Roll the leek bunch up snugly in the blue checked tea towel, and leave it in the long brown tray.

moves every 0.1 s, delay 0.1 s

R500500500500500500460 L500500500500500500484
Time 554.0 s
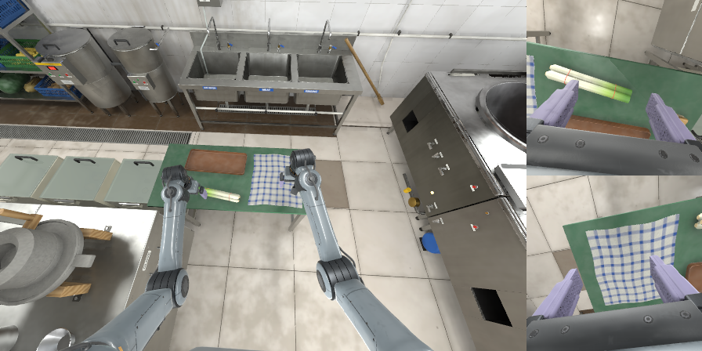C563 R534684330500600500400500505094e552642243 L418701325500600500400500505094e433649235

R503498499506497501460 L501497501501503500500
R506494498516491502460 L503492503502508500500
R513488496519482501500 L507484506503516501500
R519482495515474497460 L510475510504525502500
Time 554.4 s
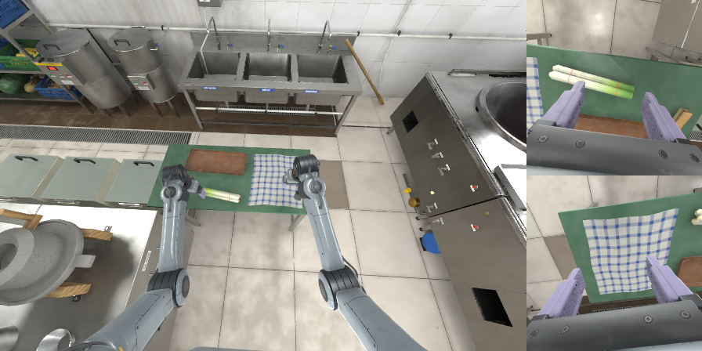C563 R537681329497598518400499490071e554647233 L420697326500600503402499518078e433649235

R523477496510469493461 L512468515502531501500
R524476496507466491500 L512465516498534500500
R524476496502465490500 L512465516496535500500
R522478495495465489500e492495513 L512467514496535501500
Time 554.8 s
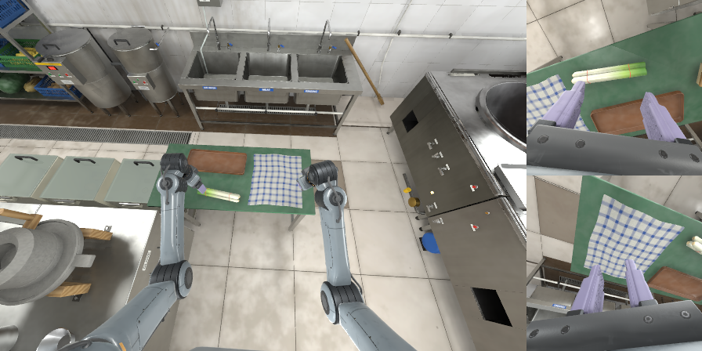C563 R547671327497596527418513444032e554649228 L425683332500600502423499564078e436646243

R522478495491464490500e491491521 L512469513498535501500
R521479495490464491500 L511470513499535500500
R520480495494465492500 L511471513501535500500
R519481496501467493500 L511471512503534501500
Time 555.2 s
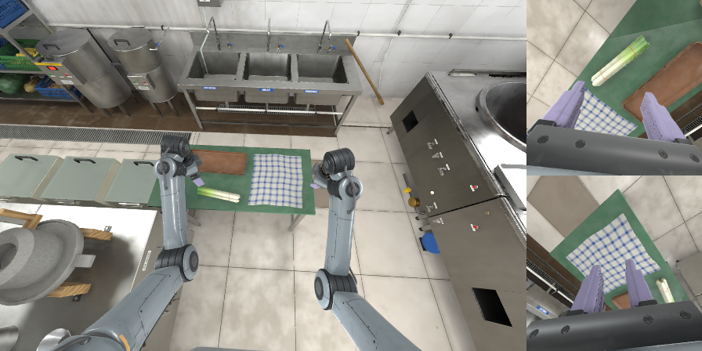C563 R556661325500599515461513409032e549645236 L430669338500600501467499594078e441641253

R516485496505472495500 L511473511505533501500
R512489497504481496500e500502497 L509474511506532502500
R506494499502490497500e505502497 L508478509506526502500
R502498500501496499500e503501498 L506485506504518501500
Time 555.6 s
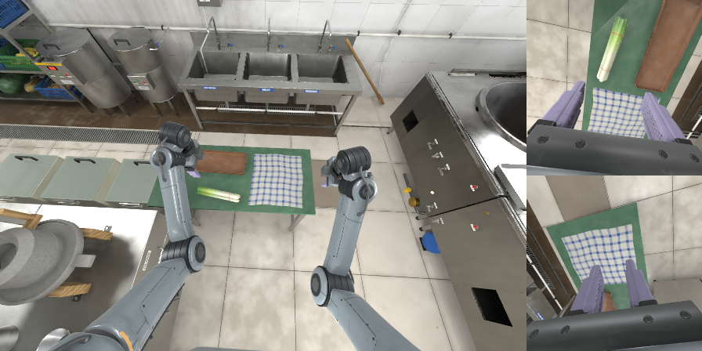C563 R562656324500598520492520402032e548645236 L434658343499600510513491599078e446638257

L503492503503510501500
R500500500500500500500
hold
hold
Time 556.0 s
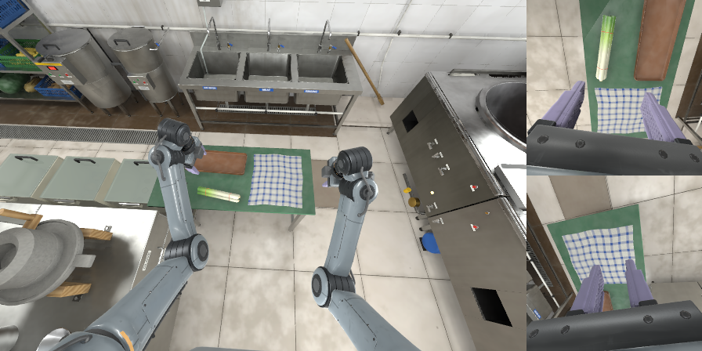C563 R562656324500598520493520402032e549645236 L435656344499599512522488597078e447637257

hold
R500501500 L500501500
R500504500e500504500 L500504500e500504501
R500508500e500509500 L500508500e500508501
R500512499e500513500 L500512500e500512501
R500515500e500516500 L500515500e500515501
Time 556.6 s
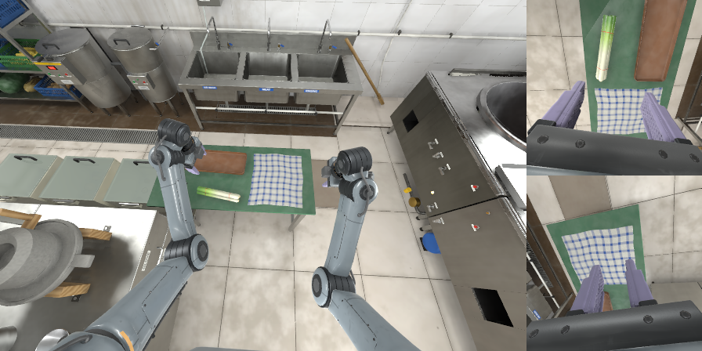C563 R562656324500598520493520402032e549645236 L435656344499599512522488597078e447637257

R500519500e500519500 L500519500e500519500
R500522500e500521499 L500522500e499521500
R500525500e501522498 L500525500e498522499
R500525500e501522498 L500525500e499522499
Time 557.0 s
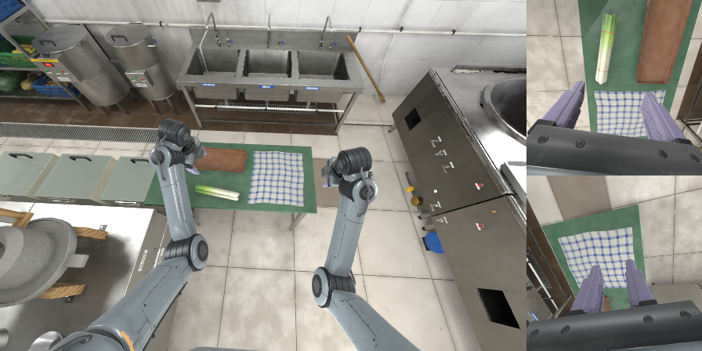C563 R562657324500598520493520402032e549646235 L435657344499599512522488597078e447637257

R500523500e500521499 L500523500e499521500
R500521500e500520500 L500520500e500520500
R500518500e500520500 L500518500e500519501
R500519500e500520500 L500519500e500520501
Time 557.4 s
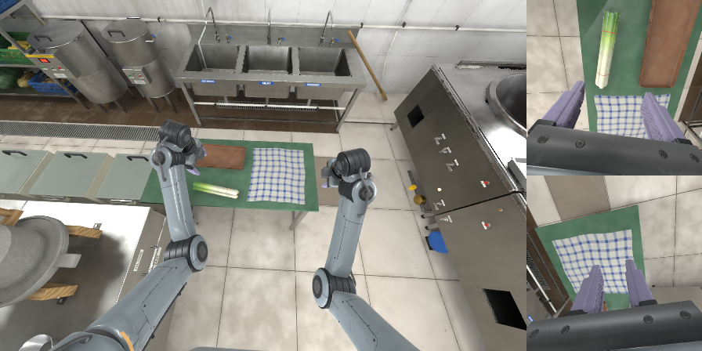C563 R562658324500598520493520402032e549647235 L435658344499599512522488597078e446639257

R500520500e500520500 L500520500e500520500
R500520500e499520500 L500520500e500520500
R500520500e500520500 L500520500e500520500
R500519500e500520500 L500520500e500520501
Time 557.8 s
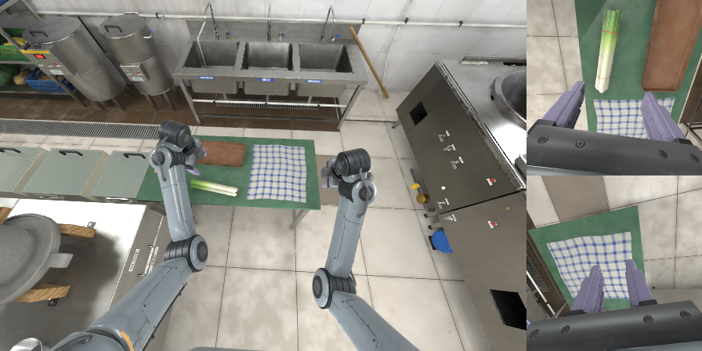C563 R562658324500598520493520402032e549647235 L435658344499599512522488597078e446639257

R500519500e500520500 L500519500e500520501
R500520500e500520500 L500520500e499520500
R500520500e500520500 L500520500e499520500
R500520500e500520500 L500520500e500520501
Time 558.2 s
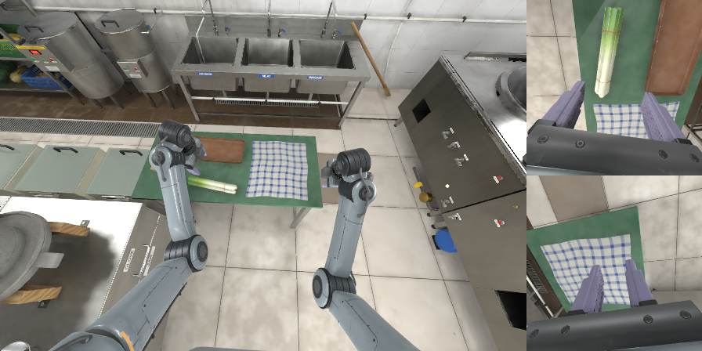C563 R562658324500598520493520402032e549647235 L435658344499599512522488597078e446639257

R500519500e499520501 L500519500e500520501
R500520500e500520500 L500520500e500520501
R500520500e500520500 L500520500e500520500
R500521500e500520500 L500521500e500520500
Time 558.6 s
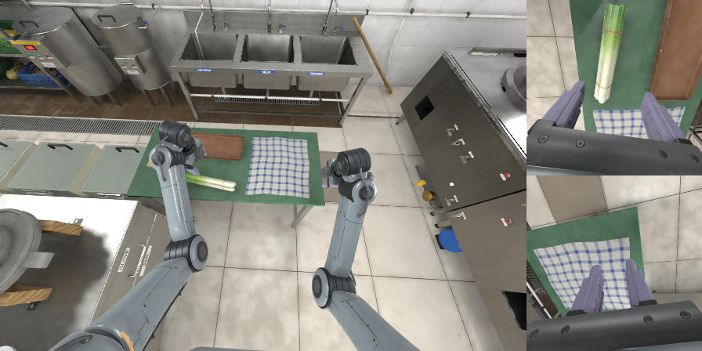C563 R562658324500598520493520402032e549647235 L435658344499599512522488597078e446639257

R500520500e500520500 L500520500e500520501
R500520500e500520500 L500520500e500520500
R500520500e500520500 L500520500e500520500
R500520500e500520500 L500520500e499520500
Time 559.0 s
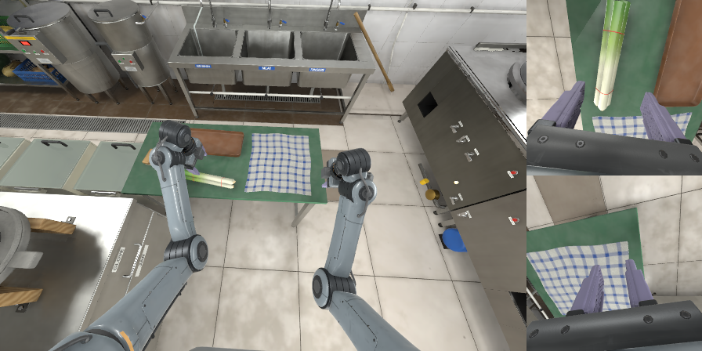C563 R562658324500598520493520402032e549647235 L435658344500599512522488597078e446639257

R500520500e500520500 L500519500e500520501
R500520500e500520500 L500520500e500520501
R500520500e500520500 L500520500e500520500
R500519500e500520500 L500520500e500520500
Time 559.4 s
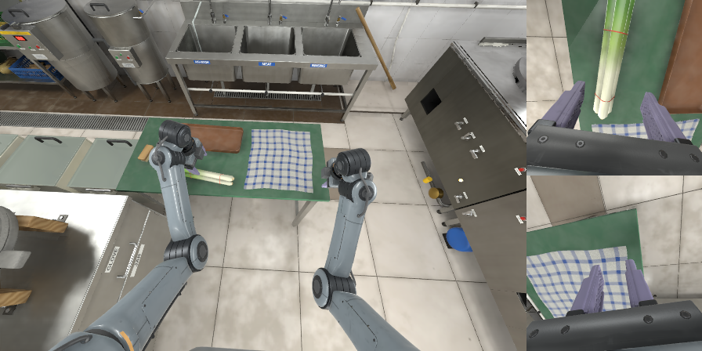C563 R562658324500598520493520402032e549647235 L435658344500599512522488597078e446639257

R500519500e500520500 L500519500e500520501
R500520500e500520500 L500520500e500520501
R500519500e500520500 L500519500e500520501
R500517500e499519502 L500516500e500519501
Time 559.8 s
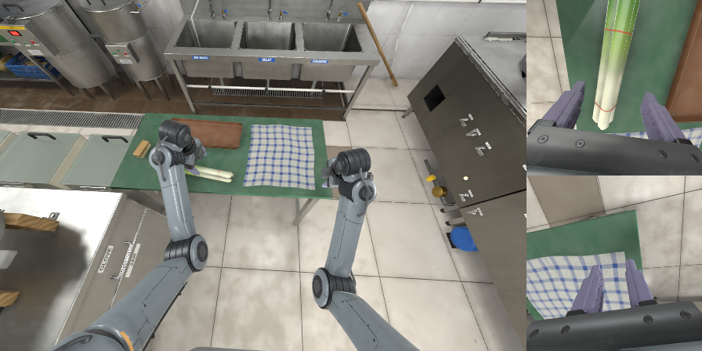C563 R562658324500598520493520402032e549646235 L435658344499599512522488597078e447637257

R500513500e498517503 L500512500e501517502
R500508500e499512502 L500509500e501511502
R500504500e500506500 L500505500e500505501
R500502500
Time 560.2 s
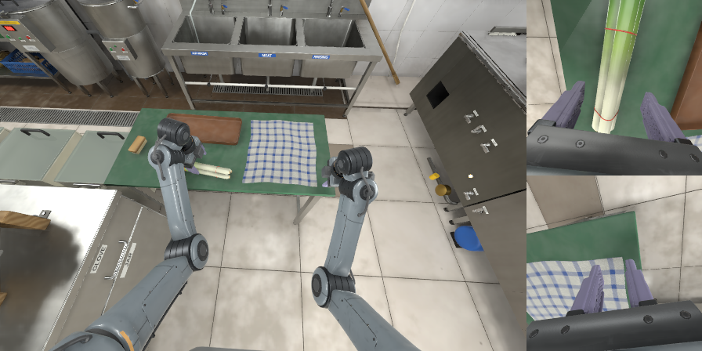C563 R562656324500598520493520402032e548645236 L435656344500599512522488597078e447637258

hold
hold
L500505501498500500500
L500509501496500499500
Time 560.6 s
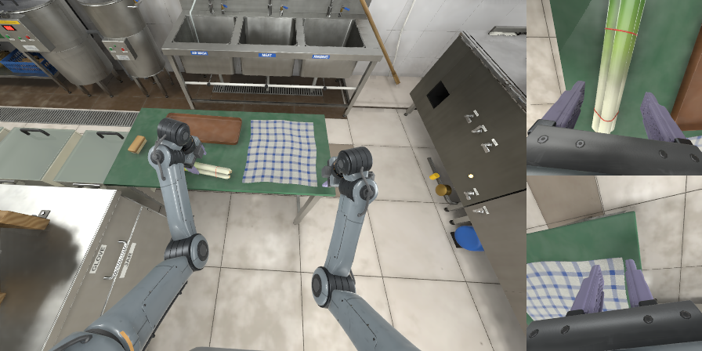C563 R562656324500598520493520402032e549645236 L435657344500599511522489597078e447637258

L500517501493500499500
L501524501491500500500
L501528501493500500500
L500528500
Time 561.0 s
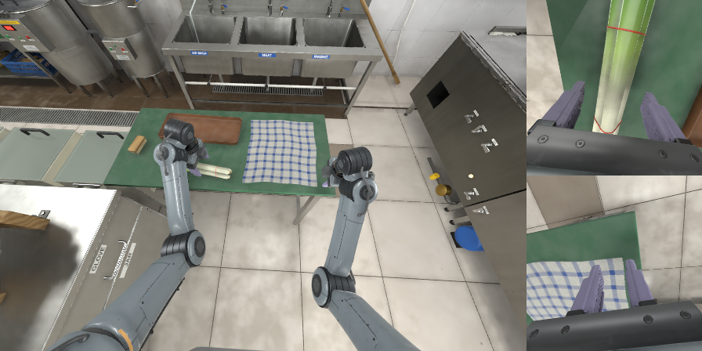C563 R562656324500598520493520402032e549645236 L435668344500600499522500598078e444635260

L499523499
L500516499
L501510500
L500507501
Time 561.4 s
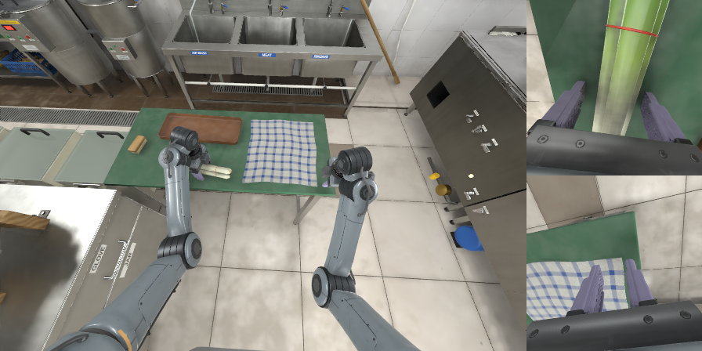C563 R562656324500598520493520402032e549645236 L435673344500600500521500598077e442637258

hold
hold
hold
L500502499500500500491
L500501499500500500470
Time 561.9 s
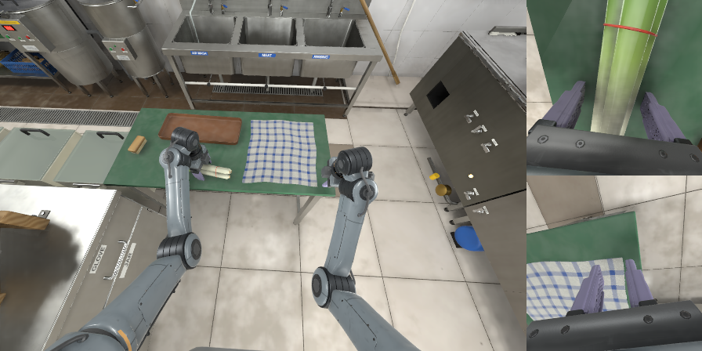C563 R562656324500598520493520402032e549645236 L436673344500600500521500598078e442637258

L500500499
hold
hold
L499500500500500500493
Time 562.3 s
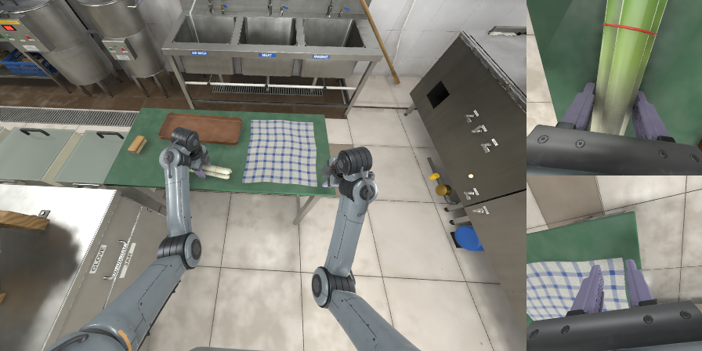C563 R562656324500598520493520402032e549645236 L435673344500600500521500598052e442637258

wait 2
L501497500499500500504
L503494500
L508487503
L516481505
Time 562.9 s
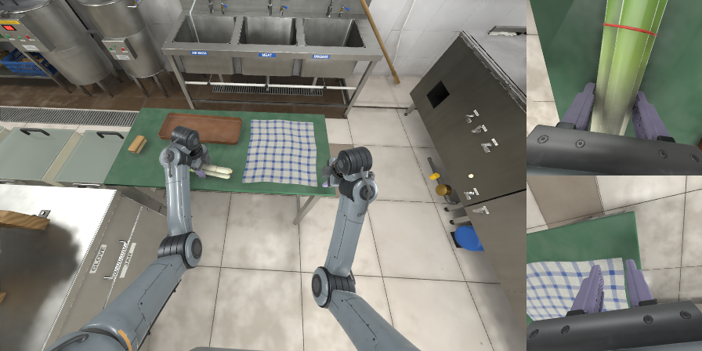C563 R562656324500598520493520402032e549645236 L438670345500600499521501598052e443636259

L528479508501498500500
L538483510500496500500
L547490512500494500500
L554496514500492500500
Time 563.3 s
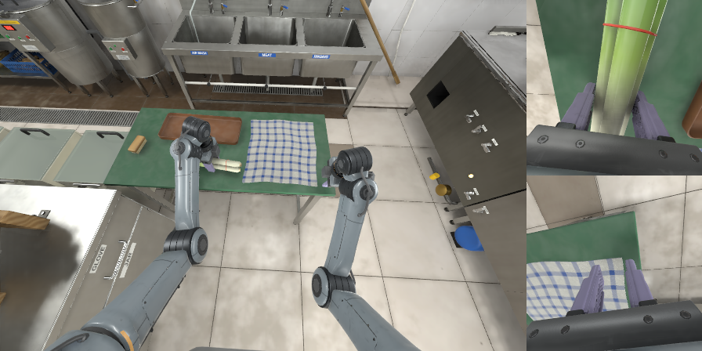C563 R562656324500598520493520402032e549645236 L453664348500600499516501599052e448632263

L556499515500492500500
L557499515500492500500
L556499514501492500500
L553500514501493500500
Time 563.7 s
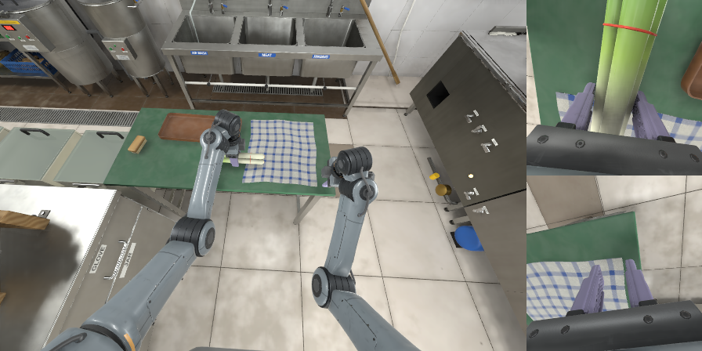C563 R562656324500598520493520402032e549645236 L480665355500600499502501600052e455624270

L547501512500495499500
L539502510500497499500
L527502508501498500500
L517502505
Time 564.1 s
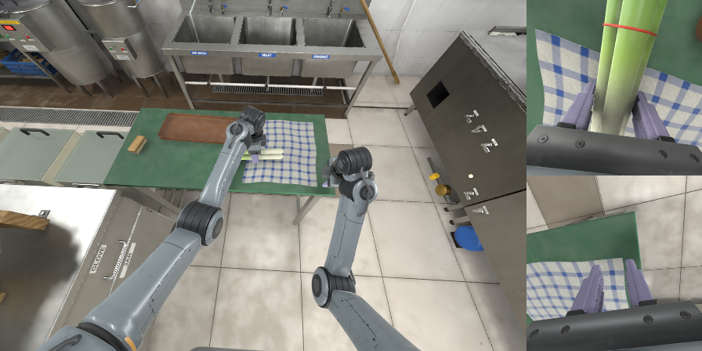C563 R562656324500598520493520402032e549645236 L495666359500600499497501600052e461614276

L507501502
hold
L500499500
hold
B501499499
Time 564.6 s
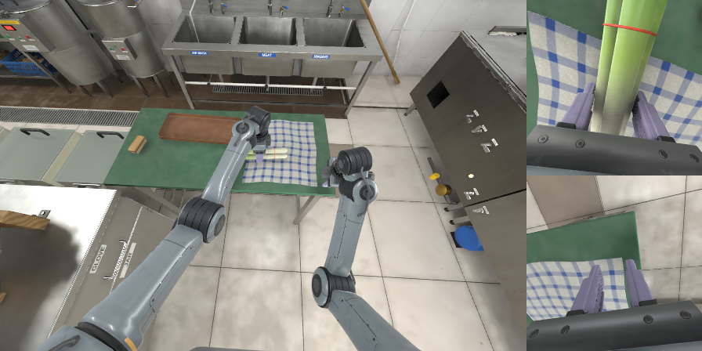C563 R562656324500598520493520402032e549645236 L497666359500600500497500600052e462613276

B508495490
B520488476
B529481465
B530481465
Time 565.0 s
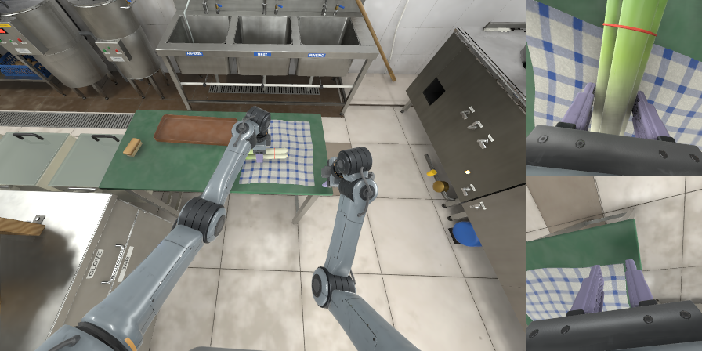C563 R561656323500598520492520402032e549645236 L496667359500600500497500600052e463613276

B519487476
hold
hold
hold
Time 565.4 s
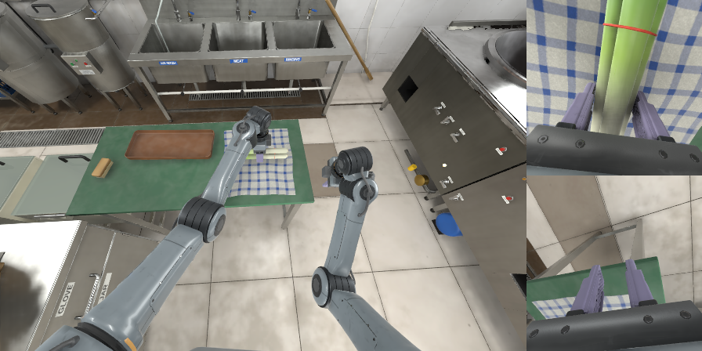C563 R562656324500598520493520402032e548645236 L497666359500600500497500600052e462613276

hold
hold
hold
hold
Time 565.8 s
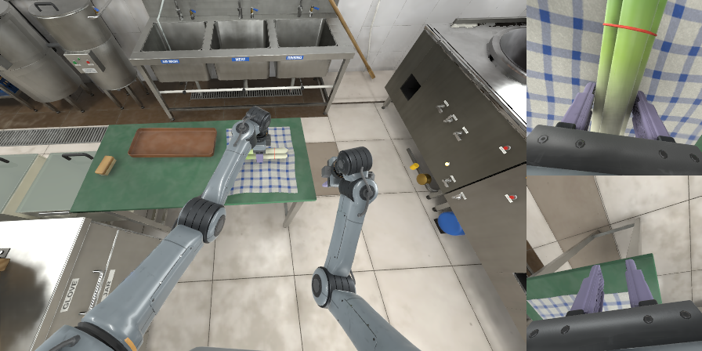C563 R562656324500598520493520402032e548645236 L497666360500600500497500600052e462613276

hold
hold
hold
L500503501
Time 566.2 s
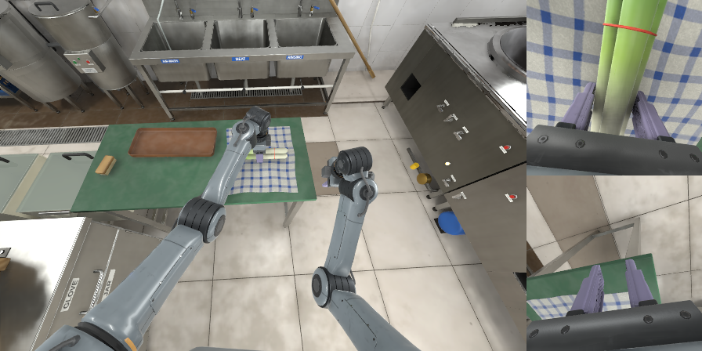C563 R562656324500598520493520402032e549645236 L497666359500600500497500600052e462613276

L499508501
L499511502
L500511503
L500508502
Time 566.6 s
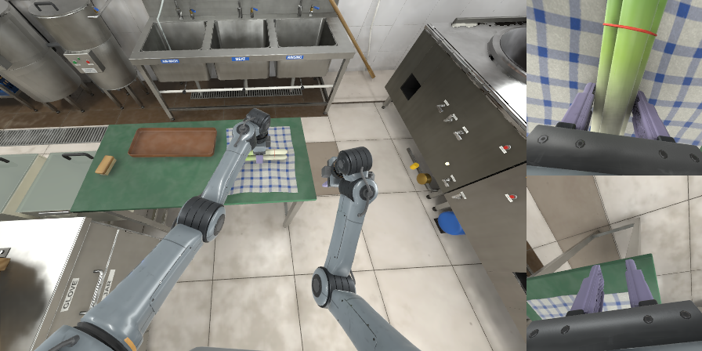C563 R562656324500598520493520402032e549645236 L496670360500600500497500600052e462612277

L500505501500500500520
L500503501
hold
hold
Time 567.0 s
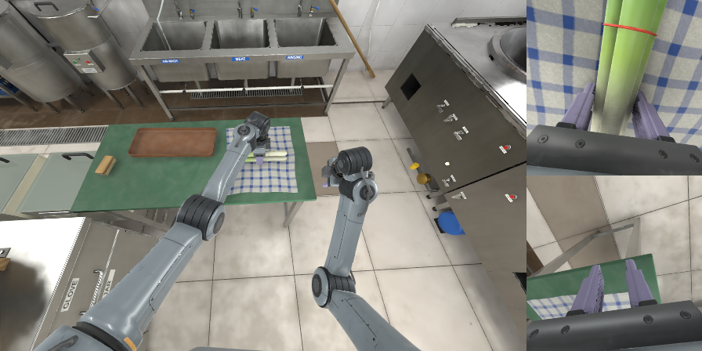C563 R562656324500598520493520402032e549645236 L496672360500600500497500600071e462611277

hold
hold
hold
hold
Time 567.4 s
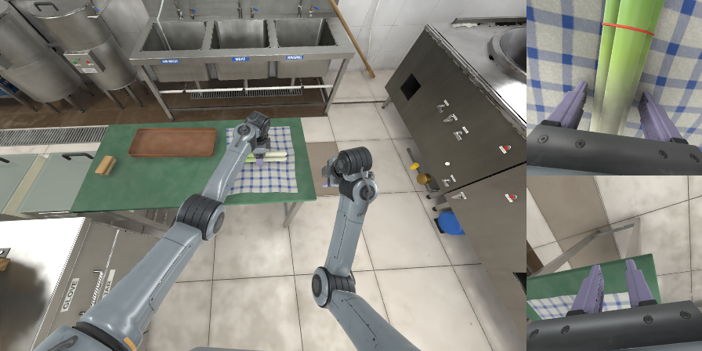C563 R562656324500598520493520402032e549645236 L497673360500600500497500600072e462611277

L500493500
L500484499
L500473499
R499500501 L500466497500500500460
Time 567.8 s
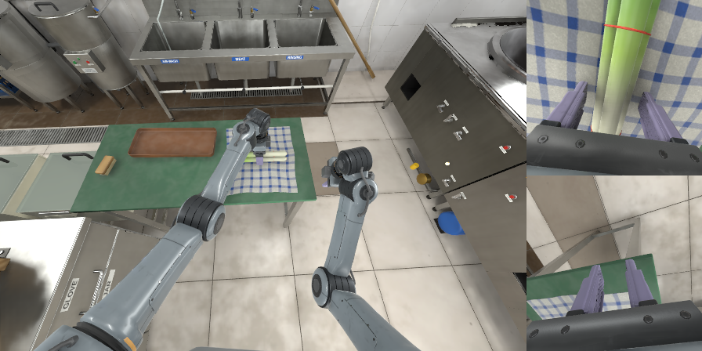C563 R562656324500598520493520402032e549645236 L496666360500600500497500600072e462612277

R492500504499500500500 L499468488500501500500
R483500509 L498477476500502500500
R472500515497500501500 L497489461500504500500
R464500519496500501500 L497499452501506500500
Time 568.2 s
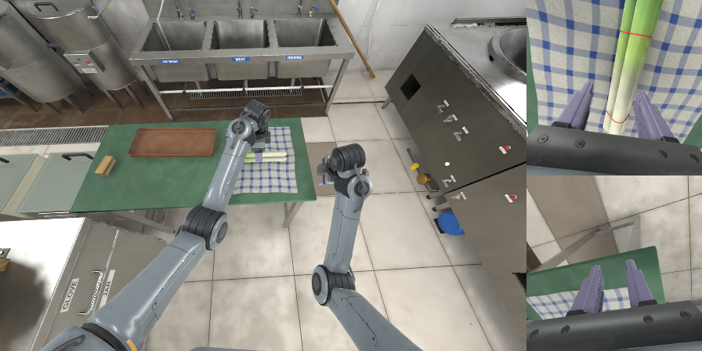C563 R555656328499598518492518402032e548644239 L496655350500600501500499600043e464622268

R468499517497500501500 L497503460503506499500
R478499512498500501500 L498502472504505498500
R489500506 L500501486503503499500
L501501496
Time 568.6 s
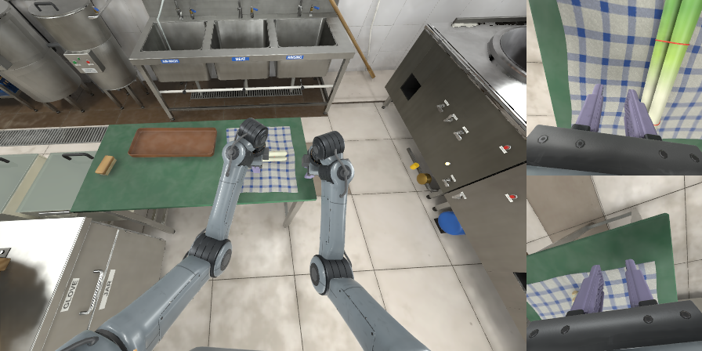C563 R544656333499599514492514401032e547640245 L495656337502600506507494600032e465633256

hold
hold
R500500500 Le497501500
Le494503500
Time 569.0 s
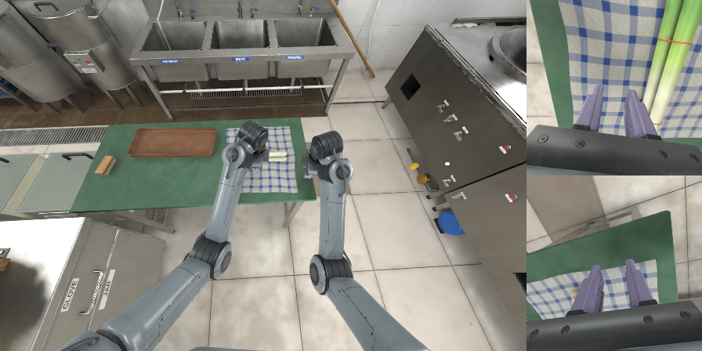C563 R544656333498599514492514401032e547640245 L495656337502600506507494600032e464633256

Le492503501
Le491502501
Le491501502
hold
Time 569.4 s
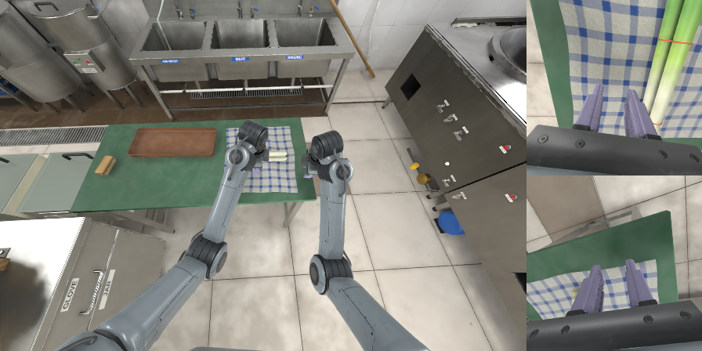C563 R544656333498599514492514401032e547640245 L495656337502600506507494600032e461634257

R500500500 Le495501501
hold
hold
hold
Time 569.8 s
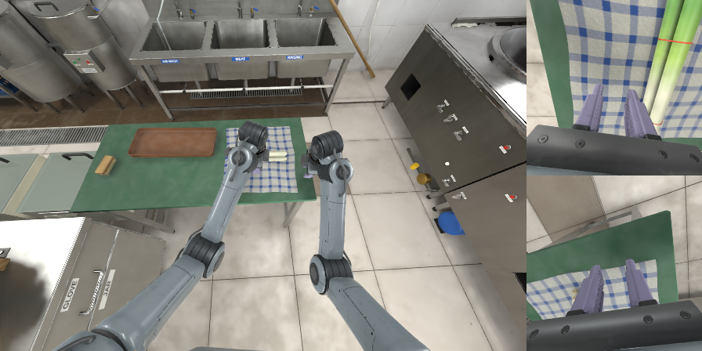C563 R544656333498599514492514401032e547640245 L495656337502600506507494600032e459634257

B497502503
B488507514
B477514529
R495502496499500500500 B471518536
B474517532
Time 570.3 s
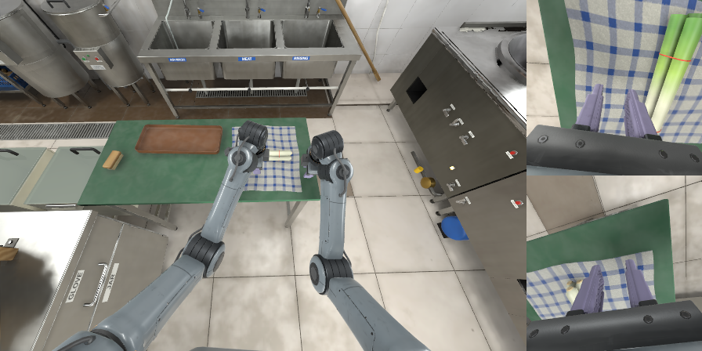C563 R544656333498599514492514401032e547640245 L495656337502600506507494600032e459634257

B486509517
hold
hold
hold
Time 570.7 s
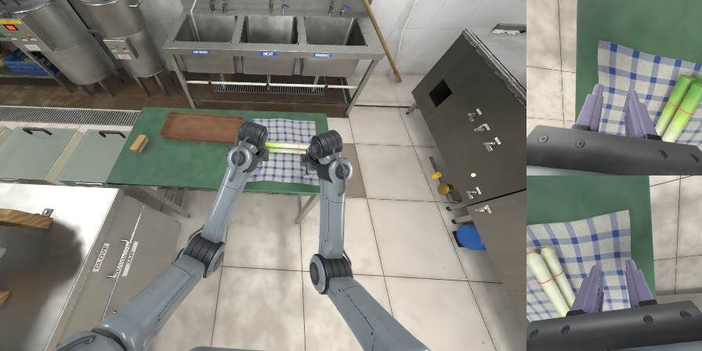C563 R544656333499599514492514401032e547640245 L495656337503600506507494600032e459634257

L496501498
hold
R501500500
hold
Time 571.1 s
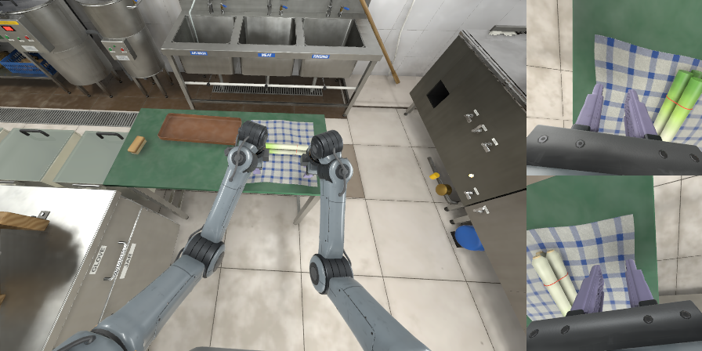C563 R544656333499599514492514401032e547640245 L495656337502600506507494600032e459634257

hold
hold
R499507499498500500500 L499507499499500500500
R500515499496500500500 L500515499498500501500
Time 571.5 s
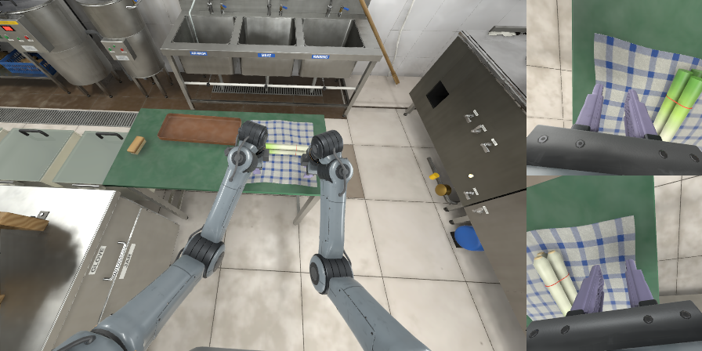C563 R544657333499599513492513401032e547640245 L495657337502600506507494600032e459635257

R500524499494500499500 L499524498497500501500
R499530498492500499500 L499529497497500501500
R499529498493500499500 L498530497497500501500
R500524499495500499500 L499525498498500501500
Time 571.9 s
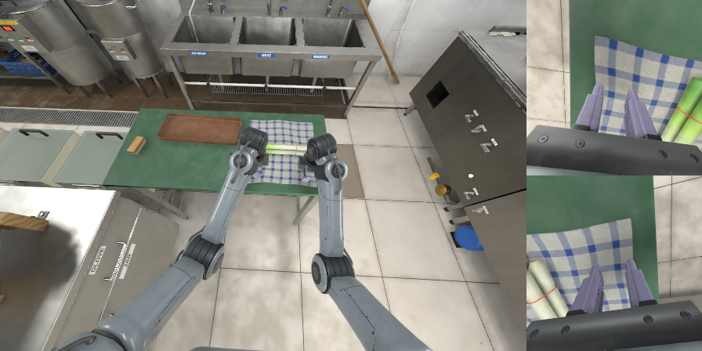C563 R544667332500600503492503400032e549640246 L494667336501600501507499600032e459636255

R500517500 L500517500
R500510501499500500468 L500510501500500500468
R500505504 L500505504
R500503507 L500503507
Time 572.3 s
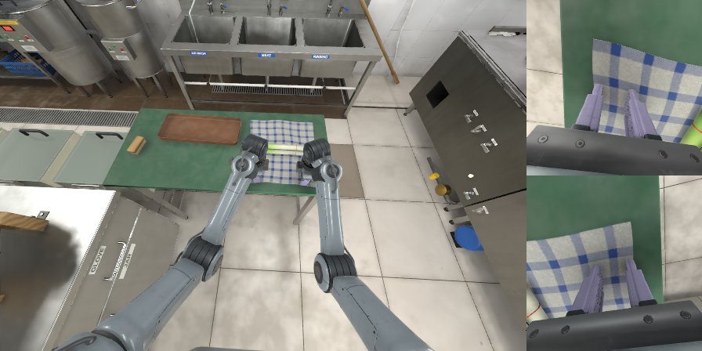C563 R544673333500600500492500400032e550640247 L494673336500600500507500600032e459636255

R501503508 L500503508
R501503507 L500504507
R501503504 L500504504
hold
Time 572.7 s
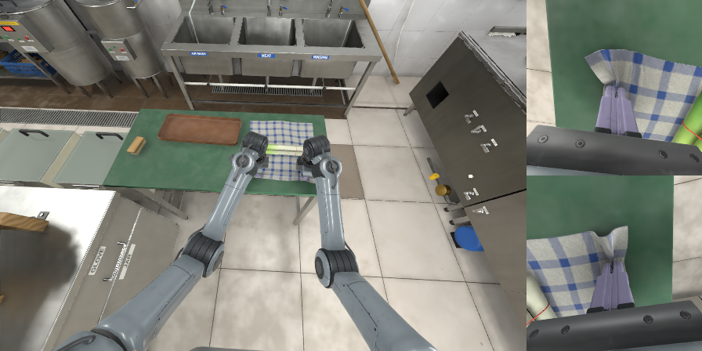C563 R544673336500600500492500400002e551638249 L494673340500600500507500600002e459634258

hold
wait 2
R500499497 L500500497
R500495494 L499496494
R499490485501500500500 L499489486
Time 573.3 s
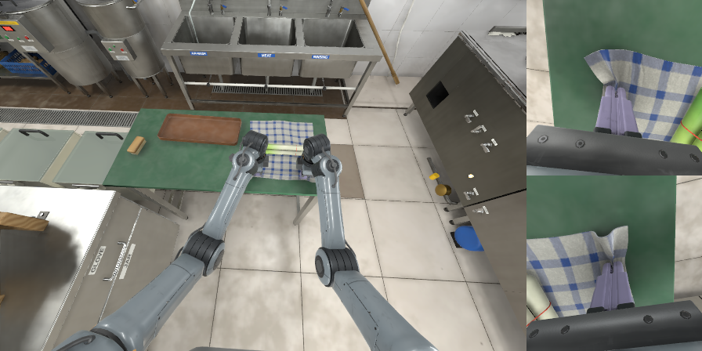C563 R544673336500600500492500400002e550638249 L494673340500600500507500600002e459634257

R498485478502500500500 L498484478501500500500
R498483471506500501500 L497483471503500500500
R498482468509500501500 L497483468504500499500
R498483467510500501500e498517461 L498483467506500497500
